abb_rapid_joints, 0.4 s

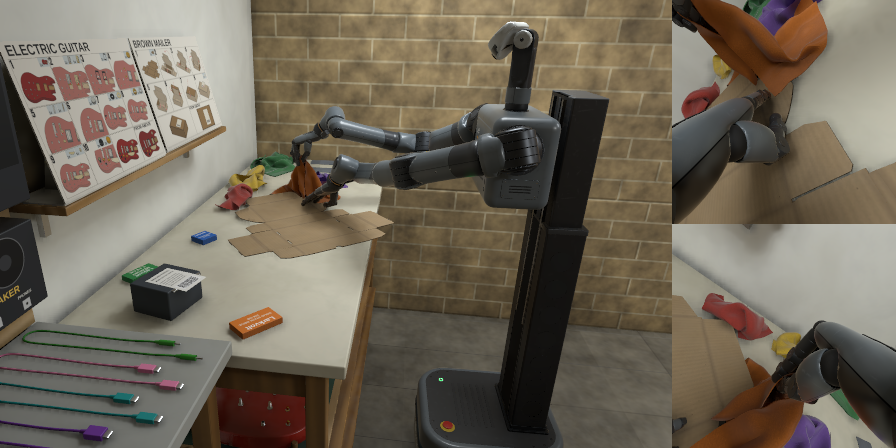R joints 37 51 -20 82 36 -63 30, 725 -405 987, 17 -4 -98, 97 -17 17, 0, tips 11 42 123, 23 47 124, 6 54 127, -13 47 121. L joints 76 -7 -82 47 54 -47 33, 599 -251 836, 4 11 -99, -69 72 5, 55, tips 35 -81 90, 34 -146 93, 6 -159 93, -22 -144 97. Torso joints 645. Base. Camera 398 1431 1465, 9 -93 -37, -99 -10 2
T_ROB_R: MoveAbsJ [37.2,51.0,-20.1,82.5,36.0,-63.1,30.2], vmax, fine, tool0;
T_ROB_R: g_MoveTo 0.0;
T_ROB_R: Set_thumb [10.8,41.7,122.7];
T_ROB_R: Set_index [23.5,46.9,123.7];
T_ROB_R: Set_middle [5.6,54.1,126.5];
T_ROB_R: Set_ring [-12.6,47.2,121.0];
T_ROB_L: MoveAbsJ [76.1,-7.0,-82.1,46.9,54.0,-47.2,32.9], vmax, fine, tool0;
T_ROB_L: g_MoveTo 54.6;
T_ROB_L: Set_thumb [34.8,-81.5,89.8];
T_ROB_L: Set_index [33.7,-145.9,92.6];
T_ROB_L: Set_middle [5.6,-159.2,93.2];
T_ROB_L: Set_ring [-21.8,-143.8,97.4];
Set_torso [644.6];
Set_base [0.0,0.0,0.0];

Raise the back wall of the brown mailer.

T_ROB_R: MoveAbsJ [28.8,53.3,-17.7,82.0,39.4,-56.1,25.6], vmax, fine, tool0;
T_ROB_R: g_MoveTo 0.4;
T_ROB_R: Set_thumb [22.1,75.4,104.6];
T_ROB_R: Set_index [21.8,27.4,114.2];
T_ROB_R: Set_middle [5.6,38.8,118.3];
T_ROB_R: Set_ring [-13.1,47.9,121.1];
T_ROB_L: MoveAbsJ [81.0,-3.8,-85.0,51.7,62.3,-51.8,33.3], vmax, fine, tool0;
T_ROB_L: g_MoveTo 43.3;
T_ROB_L: Set_thumb [34.8,-81.5,90.8];
T_ROB_L: Set_index [32.6,-138.8,101.4];
T_ROB_L: Set_middle [5.6,-148.2,107.2];
T_ROB_L: Set_ring [-21.7,-143.8,97.8];
Set_base [-0.1,0.0,0.0];
